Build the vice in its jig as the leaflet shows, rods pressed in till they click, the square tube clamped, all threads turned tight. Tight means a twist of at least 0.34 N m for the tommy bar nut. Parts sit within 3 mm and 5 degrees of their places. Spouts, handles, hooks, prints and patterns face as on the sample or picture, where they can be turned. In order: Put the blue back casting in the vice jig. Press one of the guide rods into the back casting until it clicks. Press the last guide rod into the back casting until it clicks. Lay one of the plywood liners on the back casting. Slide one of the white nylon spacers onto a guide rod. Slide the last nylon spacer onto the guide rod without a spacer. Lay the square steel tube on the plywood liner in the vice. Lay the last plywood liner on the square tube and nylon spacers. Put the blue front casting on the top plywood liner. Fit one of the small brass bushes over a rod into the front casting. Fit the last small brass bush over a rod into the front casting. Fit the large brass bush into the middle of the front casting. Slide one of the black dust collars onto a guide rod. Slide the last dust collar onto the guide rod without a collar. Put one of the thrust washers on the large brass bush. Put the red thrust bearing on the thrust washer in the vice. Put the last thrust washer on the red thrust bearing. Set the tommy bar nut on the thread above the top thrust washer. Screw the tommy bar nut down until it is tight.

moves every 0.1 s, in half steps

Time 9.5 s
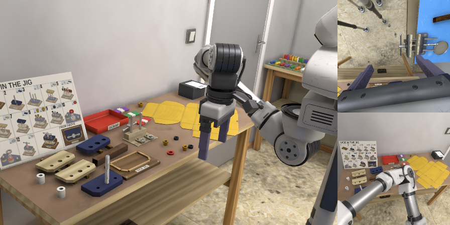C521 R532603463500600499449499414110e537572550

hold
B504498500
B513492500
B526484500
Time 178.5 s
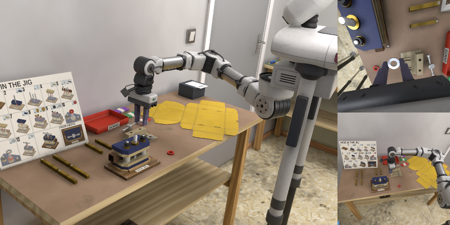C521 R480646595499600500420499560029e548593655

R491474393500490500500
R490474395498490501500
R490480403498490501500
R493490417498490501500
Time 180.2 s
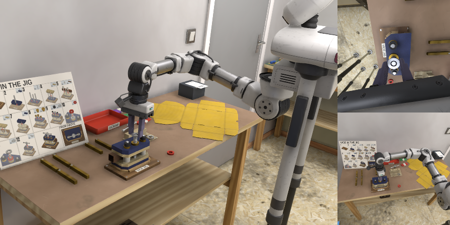C521 R478645565499600499414500551029e533592637

R500512500
R500512500
R500512500
R500512500
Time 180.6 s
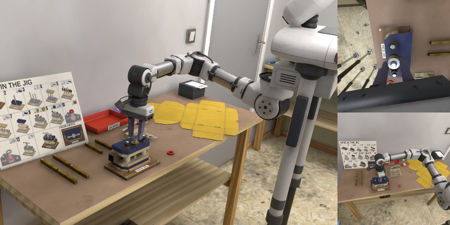C521 R478648565499600499414499551029e533593637

R500512500
R500512500
R500512500
R500512500
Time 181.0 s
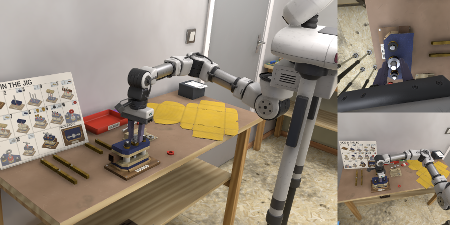C521 R478651565499600499414500551029e532594638

R500510500
R500510500
hold
hold
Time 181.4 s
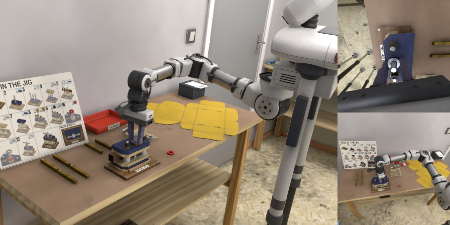C521 R478652565499600499414499551029e532595638

R500502500500502500510
R500502500500502500507
R500502500500500500500
hold
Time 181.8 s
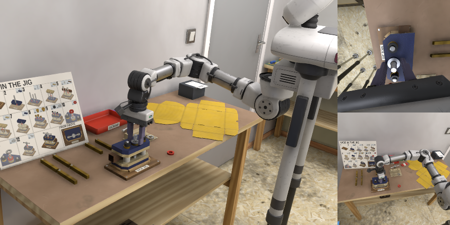C521 R478652565499600499414500551039e532595638

hold
hold
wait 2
R500484500
R501466502500500500507
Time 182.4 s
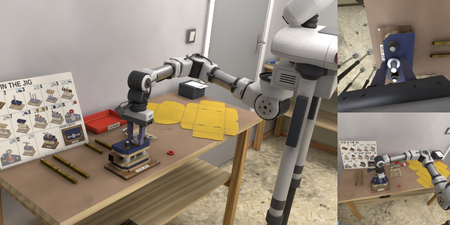C521 R478652565499600499414500551036e532595638

R510446511500502500500
R525442523500504500500
R548466544500506500500e539486543
R570498564502510499500e558500566
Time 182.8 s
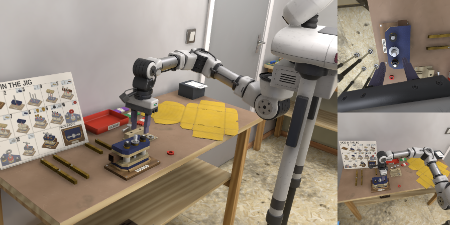C521 R483642569499600499415499553043e537590642

R580520573502512499500
R582528572500512500500
R581534571499510498500
R577542570501510497500
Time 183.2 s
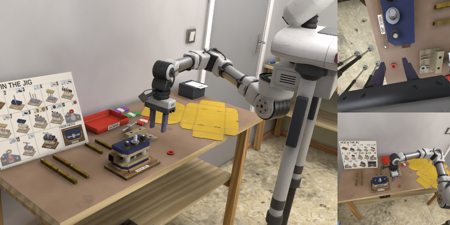C521 R499647584498600500420499560043e553592658

R567558561501510497500
R556574550501508497500
R540580534499506498500
R525576521500504500500
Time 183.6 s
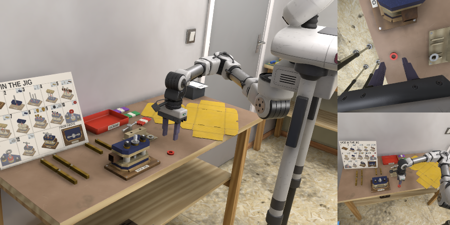C521 R511661595499600500423500564043e566598667

R512560509
R505540502
R500520500
hold
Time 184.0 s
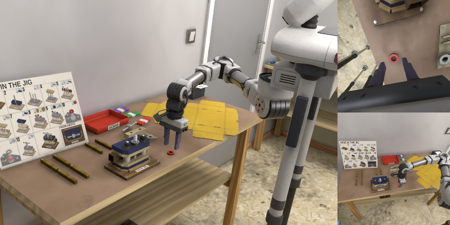C521 R513670596499600500424499565043e567603668

hold
hold
R500514500
R501530502
R500538500
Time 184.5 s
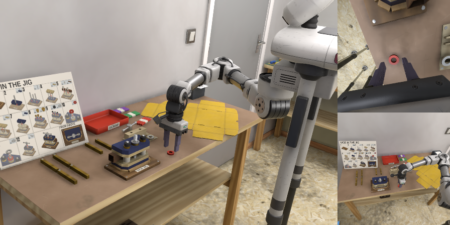C521 R513673596499600500424499565043e567604668

R500532500e496526499
R500518500e498518501
R500508500
hold
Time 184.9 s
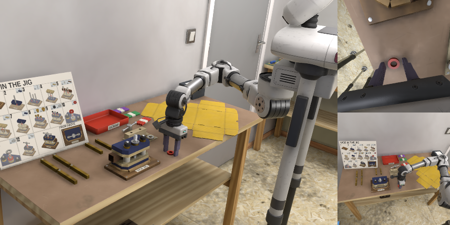C521 R513678596499600500424499565043e566607668

R500500500500500500460
R500498500500500500460
R500498500500500500460
R500500500
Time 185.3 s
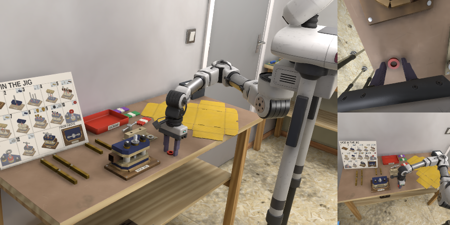C521 R513678596499600500424499565032e566607668

R500500500500500500460
hold
hold
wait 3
R500486500
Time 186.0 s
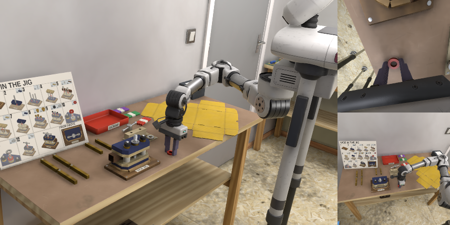C521 R513678596499600500424499565028e566607668

R498468501
R495444498
R490426491
R481414482
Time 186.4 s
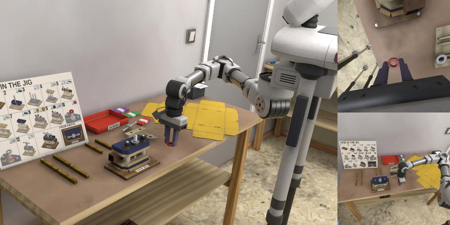C521 R511665595499600500424499565028e566602668

R468408471
R453416460
R442428447
R432444437
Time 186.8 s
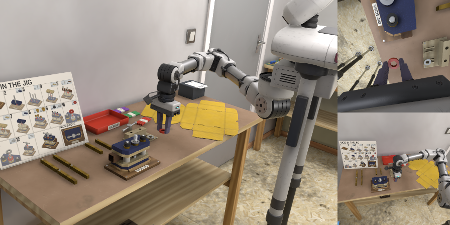C521 R503650588499600500424500565028e556593660

R427456435
R422466433
R422472431
R430482436
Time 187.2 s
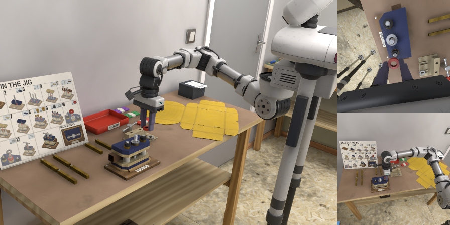C521 R485641572500600500424500565028e541589646

R440490445
R459502464
R475512479
R491512493
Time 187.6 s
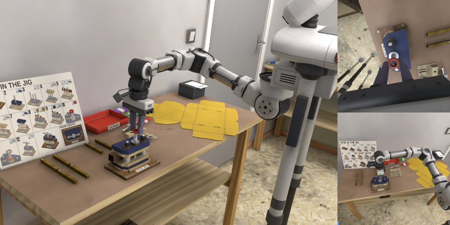C521 R478642565500600500424500565028e533589637

R497506499
hold
hold
hold
R500504500
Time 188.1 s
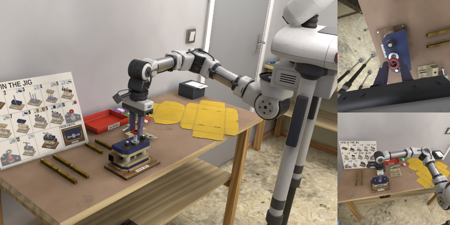C521 R478642565499600500424499565028e533589637

R500510500
R500512500
R500512500
R500512500
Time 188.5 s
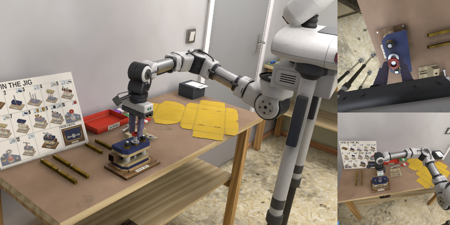C521 R478645565499600500424499565028e533590637

R500512500
R500512500
R500512500
R500512500
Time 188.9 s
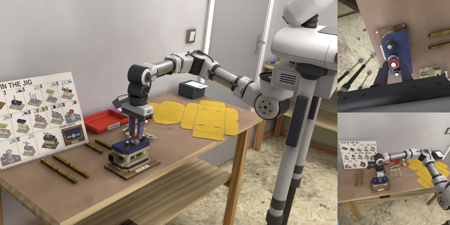C521 R478647565499600500424499565028e533592637

R500512500
R500512500
R500512500
R500512500
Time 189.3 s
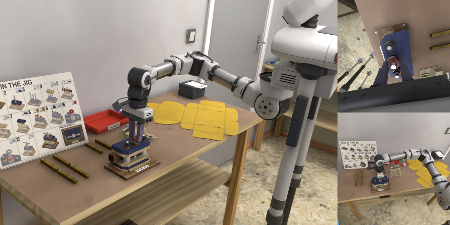C521 R478650565499600500424499565028e532593637

R500512500
hold
hold
hold
R500502500498500501510
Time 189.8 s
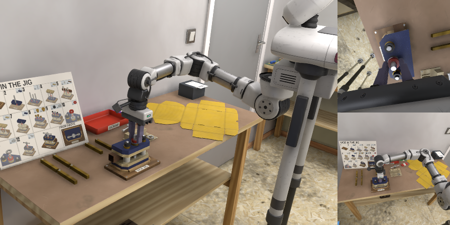C521 R478651565499600500424499565028e532593637

R500502500498500501508
R500502500500500500500
hold
hold
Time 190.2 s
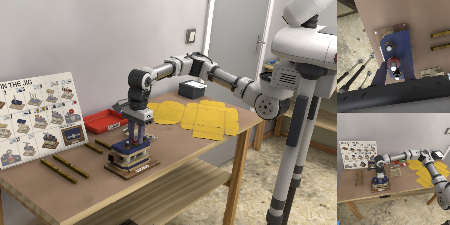C521 R478651565499600500424499565038e532594637

hold
hold
hold
R500484500
R501466502500500500510
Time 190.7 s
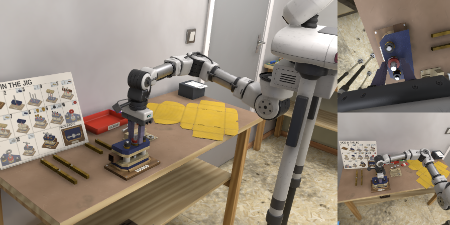C521 R478650565499600500424499565036e532593637

R502444510
R504438522
R511462553e533490537
R519498582e544508556
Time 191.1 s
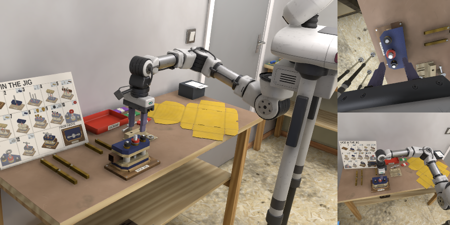C521 R479640570499600500424499565046e536589640

R523528598e555520569
R521540599e556524565
R520546597
R522546594
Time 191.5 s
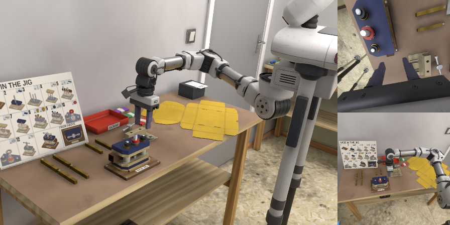C521 R483647590499600500424499565046e548593654

R522548596
R522548594
R520546595
R519546593
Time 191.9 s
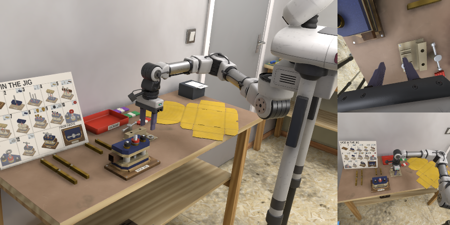C521 R488657610499600500424499565046e561599664

R517546583
R515544565
R511536541
R504528522
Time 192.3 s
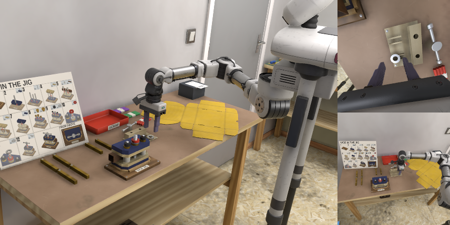C521 R491666624499600500424500565046e570604670

R501516508
hold
R500500500
hold
R500502500
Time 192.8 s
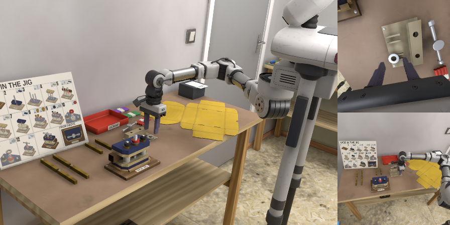C521 R491668625499600500424499565046e570605670

R500516500
R500530500
R500536500
R500532500
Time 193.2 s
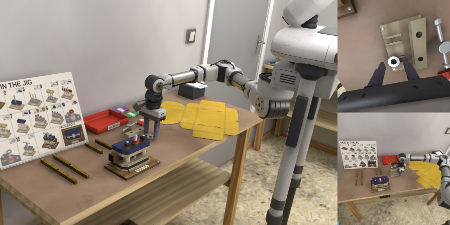C521 R491674626499600500424499565046e570607670

R500520500
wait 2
R500500500500500500460
R500500500500500500460
R500500500500500500460
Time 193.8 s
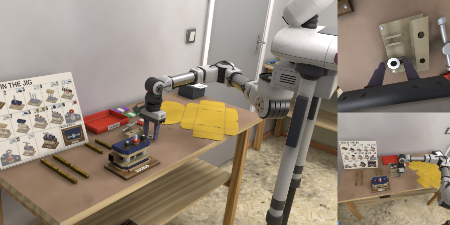C521 R491675626499600500424499565045e570608670

hold
R500500500500500500469
hold
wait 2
R500486500
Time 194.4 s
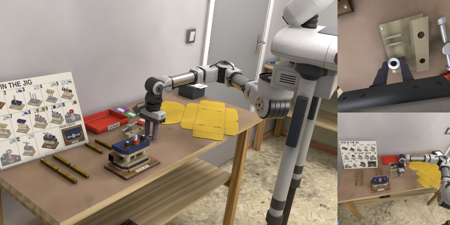C521 R491675626499600500424499565030e570608670

R499468498
R499446492
R496430482
R491420463
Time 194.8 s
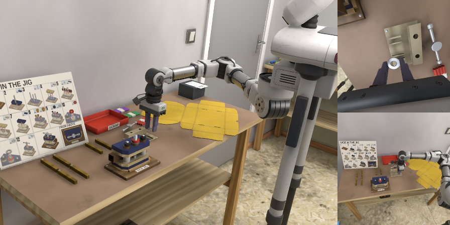C521 R491663623499600500424499565030e569603669

R488420443
R484434421e445470467
R480450409499500498500
R478464404
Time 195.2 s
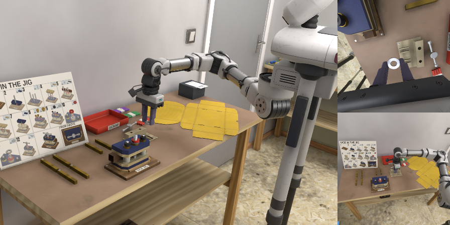C521 R487650606500600500424500565030e560596663

R478470399
R479472397
R478472397
R478474399
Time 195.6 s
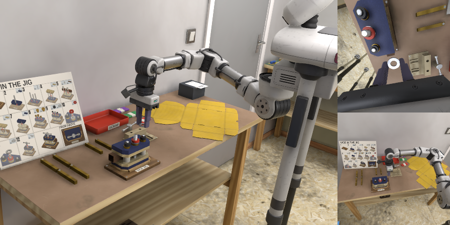C521 R482644585500600500424500565030e546592652

R479474401
R480480409
R483490423
R488504449
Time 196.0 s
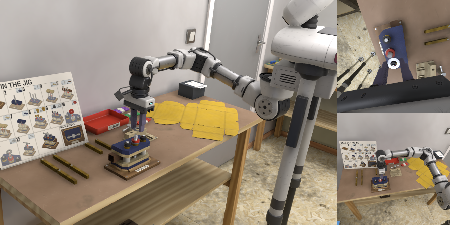C521 R478641567500600500424500565030e535589639

R493512470
R498510488
hold
hold
hold
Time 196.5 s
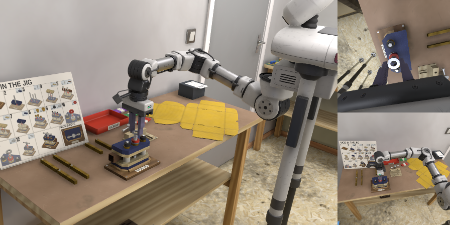C521 R478643565500600500424500565030e533590637

R500504500499500503500
R500510500
R500512500
R500512500
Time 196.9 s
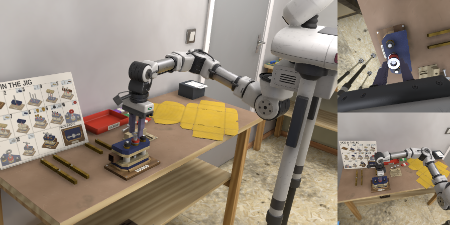C521 R478644565498600499424499565030e533590637

R500512500
R500512500
R500512500
R500512500
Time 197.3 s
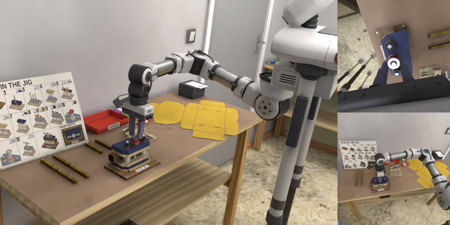C521 R478647565499600499424499565030e533591637

R500512500
R500512500
R500512500
R500508500
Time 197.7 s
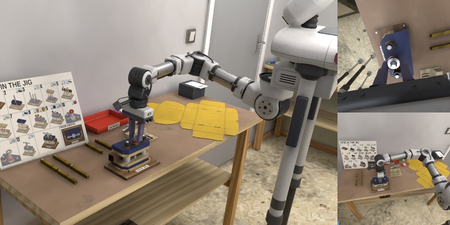C521 R478649565498600499424499565030e533593638

hold
hold
R500502500500500500510
R500502500500500500506
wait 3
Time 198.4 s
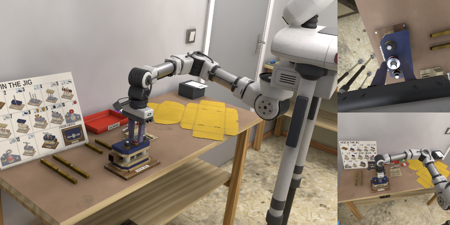C521 R478650565498600499424499565036e533593638

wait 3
R500484500
R499466503
R497442510
R496432523500498500500
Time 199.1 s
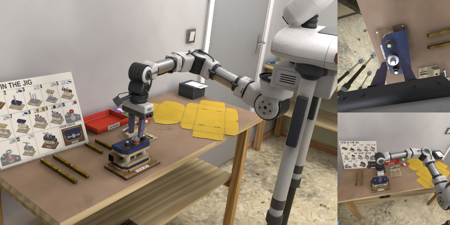C521 R478643566498600499424499565036e534590638

R491446552500496500500
R488474583500492500500
R486508601499490498500
R485530604501490497500
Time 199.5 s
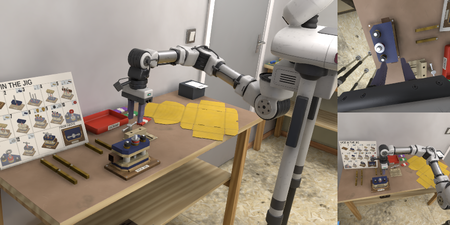C521 R475637581499600499421500561036e540588645

R484538602502490499500
R484538602500490500500
R485538604500490500500
R485538604502490499500
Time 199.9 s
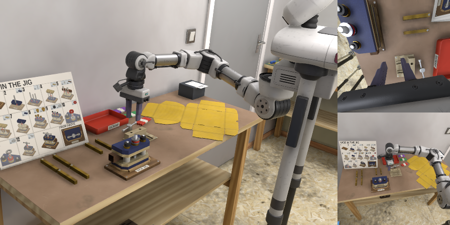C521 R472645602499600499417500555036e547594654

R484538602502490499500
R483538600501492502500
R484540602500492500500
R483540600502490499500
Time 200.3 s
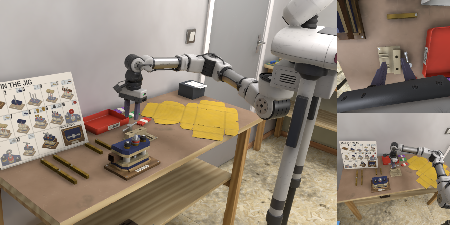C521 R469653623499600500413500550036e552599659

R485540588502490499500
R488538572501494502500
R494532547501496502500
R496526525
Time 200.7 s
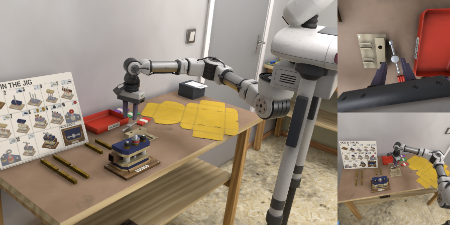C521 R467661639500600500411500545036e555604661

R499516509
hold
hold
hold
